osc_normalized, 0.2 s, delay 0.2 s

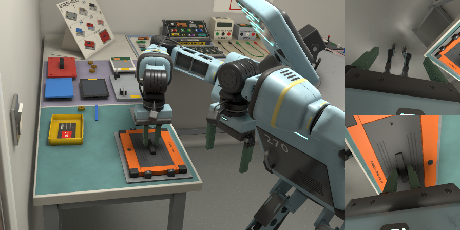R 409 -312 49, 0 0 -100, 93 -37 0, 25. L 431 34 192, 0 0 -100, 0 -100 0, 110. Base. Camera 1082 621 713, -56 -70 -44, -80 59 8

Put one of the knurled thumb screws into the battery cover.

[-0.178, -0.218, 0.047, -0.004, 0.001, 0.296, 0.60, 0.000, 0.000, 0.000, 0.000, 0.000, 0.000, -1.00, 0.000, 0.000, 0.000]
